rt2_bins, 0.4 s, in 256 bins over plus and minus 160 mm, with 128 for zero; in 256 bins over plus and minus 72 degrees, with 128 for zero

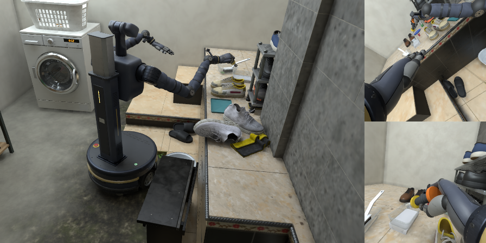R 764 -489 867, 79 -24 -57, 27 -70 67, 11, tips 15 33 124, 24 64 126, 6 54 124, -10 43 56, -22 41 51. L 605 65 816, 6 -19 -98, -32 93 -20, 30, tips 56 -104 74, 27 -144 97, 4 -153 102, -18 -145 97, -40 -123 85. Base. Camera -1231 -1170 1564, 75 40 -53, 51 -86 6

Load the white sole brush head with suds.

0 75 148 148 123 113 136 255 128 128 128 128 128 128 128 128 128 128 128 128 128 128 128 128 128 128 128 128 128 176 128 128 128 128 128 128 128 128 128 128 128 128 128 128 128 128 128 128
